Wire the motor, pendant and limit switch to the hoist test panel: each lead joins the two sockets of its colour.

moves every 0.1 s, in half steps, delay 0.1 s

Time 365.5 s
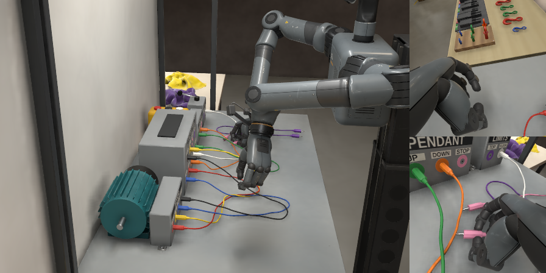C524 R537713716469592478461508592001t518533606i525556608m506544574r487540566e573599756 L528661542464593509481483597010t517472608i526435609m506456575r487459567e617588526

Rm500500497r500500497
Rm500500497r500500497
Rm500500497
Ri498480486m500500497r500500497
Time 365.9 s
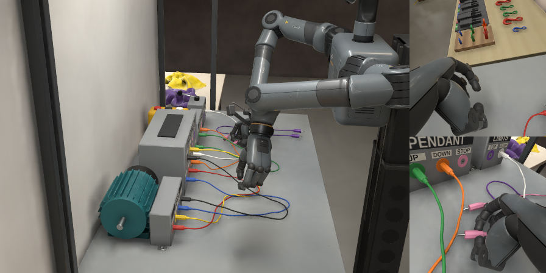C524 R536713716469592478461508592000t516534606i525555607m506544569r487540562e573599756 L528661542464593509481483597010t517472608i526435609m506456575r487459567e617588526

hold
R502502504i498479486m500500497r500500497
R502486504
R502466500500502500500t506523488i498479485m500500497r500501498e506472501
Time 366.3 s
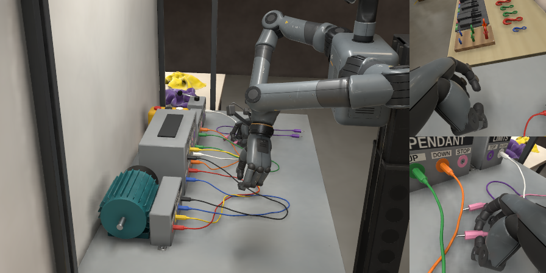C524 R537712716469593479461508592000t515535606i525555608m506544567r487540559e573599756 L528661542464593509481483597010t517472608i526435609m506456575r487459567e617588526

R499440486500508500500t507522488i499480485m500500497r500501498
R497422470500516498500t507518491i499483489
R495412450498526498500t506514494i499487492m500501498r500501498
R494414434496534496500i499486492
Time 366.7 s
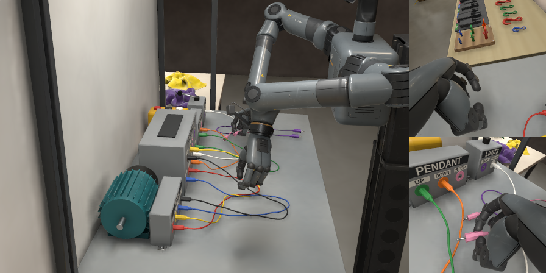C524 R536696710467593482473509596000t513535606i525555608m506544563r487542557e574589755 L528661542464593509481483597010t517472608i526435609m506456575r487459567e617588526

R491428423496538496500t507517492i499484490r500502499
R487440411496542496500t507520489i499482487r500501500
R488460399494544497500t507522488i498480485e440512417
R488476393494544497500t507524486i498478483
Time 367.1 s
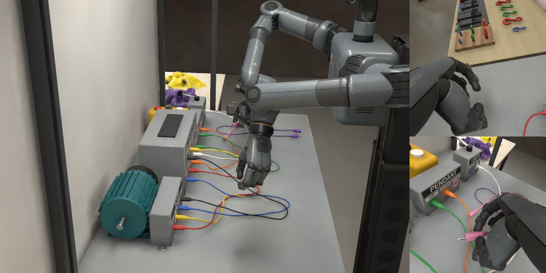C524 R534684695465593488499512599000t514535607i525555609m506545563r486543556e568588747 L528661542464593509481483597010t517472608i526435609m506456575r487459567e617588526

R488490391494544499500
R485498389492542499500m500500501
R478504394492540499500t510522487
R465506403494536501500
